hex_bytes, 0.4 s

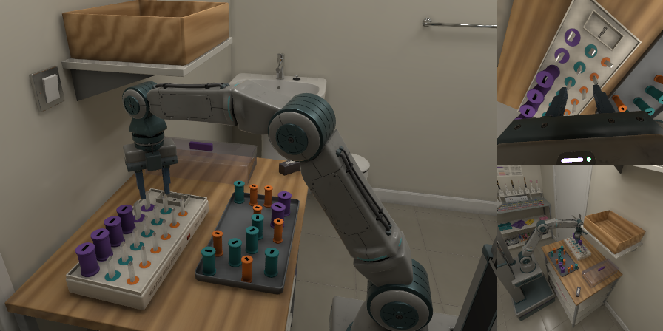R -219 481 782, -1 100 0, 92 0 40, 46. Base. Camera 1450, 0 46 89, 100 -1 0

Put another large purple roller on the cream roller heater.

704CA88C4801807763956800800800
